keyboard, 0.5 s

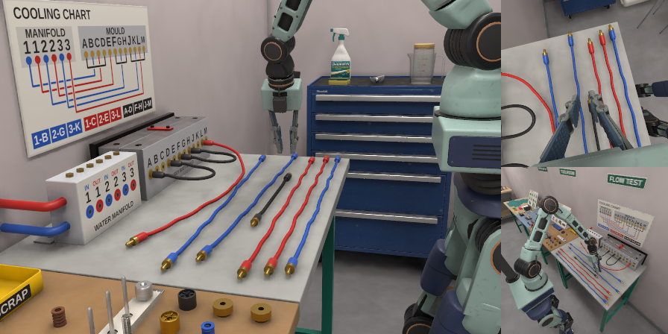R 87 306 1270, 8 94 34, 97 0 -22, 23. Base. Camera 398, -1 28 96, 100 3 0

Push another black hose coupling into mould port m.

> d7 f6 s7 e3
